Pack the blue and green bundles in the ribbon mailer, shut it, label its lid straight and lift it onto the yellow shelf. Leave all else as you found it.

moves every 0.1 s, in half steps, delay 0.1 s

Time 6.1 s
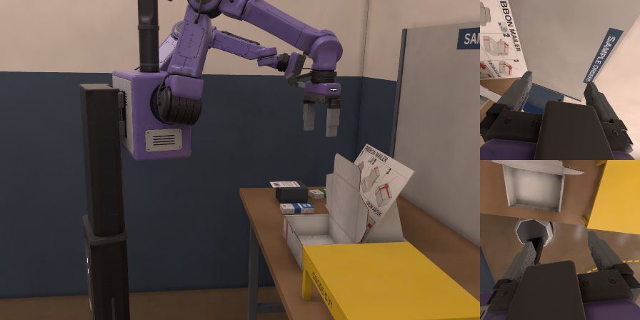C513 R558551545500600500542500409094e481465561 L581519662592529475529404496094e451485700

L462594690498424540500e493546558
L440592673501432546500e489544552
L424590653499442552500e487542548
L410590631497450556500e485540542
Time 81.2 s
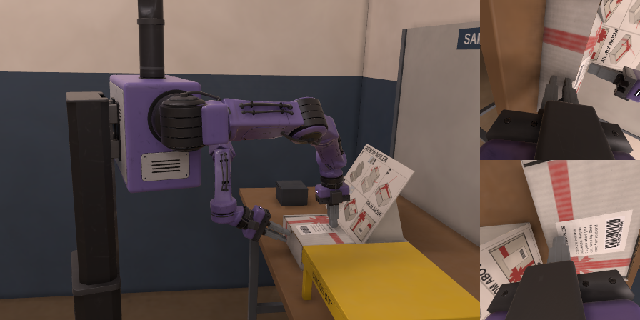C513 R579630577510599501401510488000e541537509 L544638573590542511542409505012e484564634

R466510494
R448506493
R438506493500500500500
R434508493
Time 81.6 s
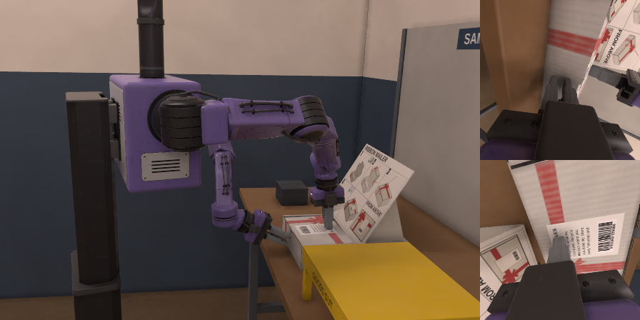C513 R574631576511599501401511488000e542536508 L544640573590542511542409505012e484566633

R434508493
R434508491e500474496 L502500500500500500503
R434508491e500478498 L504500500500500500503
R438508493
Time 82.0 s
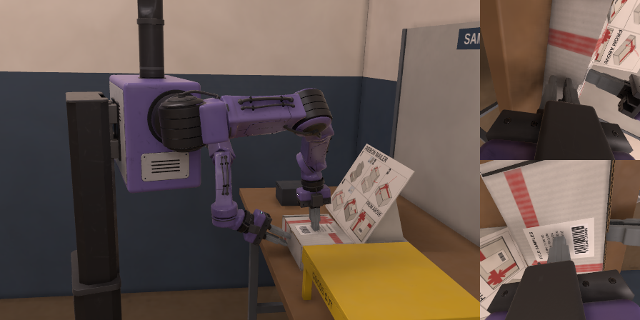C513 R564631575512599502401512488000e543532506 L544640573590542511542409505015e484566633

R446508493
R462506494
hold
hold
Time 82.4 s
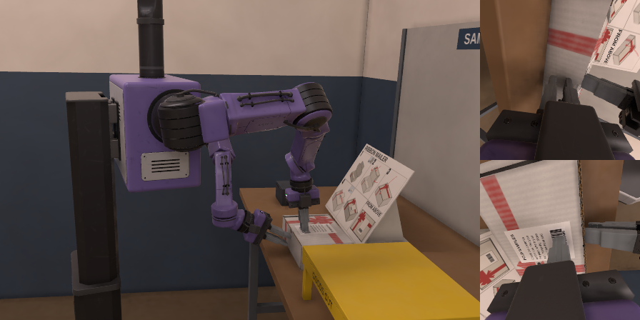C513 R556632574512599501401512488000e543529506 L544640573590542511542409505015e484566633

hold
R496478500 L488488500
R498452500 L474470498e492492516
R500432500 L468440496
R500432500 L472414496
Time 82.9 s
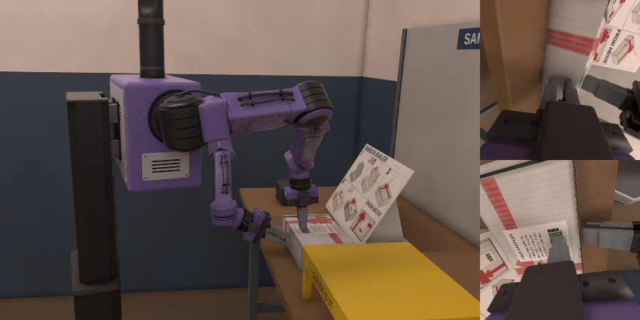C513 R556627574511599501401511488000e543525504 L542637573590542511542409505015e483564635

R498454500 L484396498
L494394498
L500412498
R502500500 L502434500
